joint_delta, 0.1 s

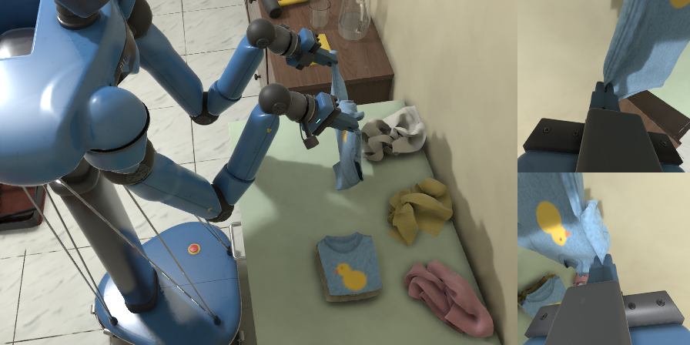R joints -27 21 128 -22 -95 -77, 586 -50 1147, 84 1 -55, 55 0 84, 4. L joints -7 17 136 -6 -96 -87, 584 181 1147, 84 1 -55, -55 0 -84, 3. Torso joints 675. Base. Camera 297 -898 2172, 4 58 -81, 99 -13 -5

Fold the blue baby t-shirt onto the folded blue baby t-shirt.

R500499499500501500497 L500499500500501501499 B500500500
